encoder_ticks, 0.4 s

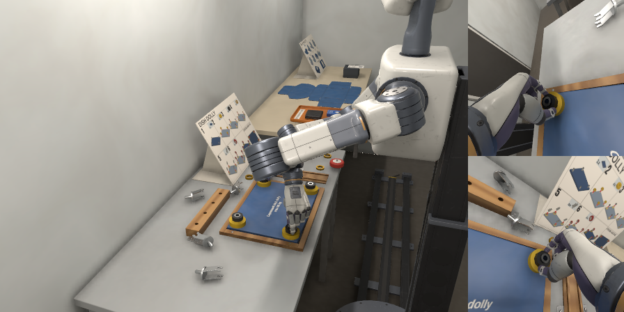R joints 30 29 -58 101 6 -81 72, 535 -133 54, 0 0 -100, 96 -26 0, 18, tips 12 24 124, 15 69 124, 6 45 63, -10 42 56, -22 42 51. L joints 70 24 -114 105 78 -99 -156, 345 156 52, -1 -1 -100, 42 -91 0, 18, tips 19 -25 124, 16 -70 125, 7 -45 63, -10 -43 56, -22 -42 51. Torso joints 801. Base. Camera 88 1218 847, 35 -83 -44, -93 -37 -4
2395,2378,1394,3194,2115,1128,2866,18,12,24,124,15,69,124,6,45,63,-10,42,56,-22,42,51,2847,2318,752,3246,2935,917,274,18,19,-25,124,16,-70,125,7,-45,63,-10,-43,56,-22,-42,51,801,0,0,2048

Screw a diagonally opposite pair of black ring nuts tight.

2385,2326,1416,3171,2060,1028,2957,3,20,58,112,21,36,111,6,45,63,-11,43,55,-22,42,51,2848,2317,749,3251,2930,916,271,2,8,-59,110,20,-34,109,7,-45,63,-10,-43,56,-22,-42,50,801,0,0,2048
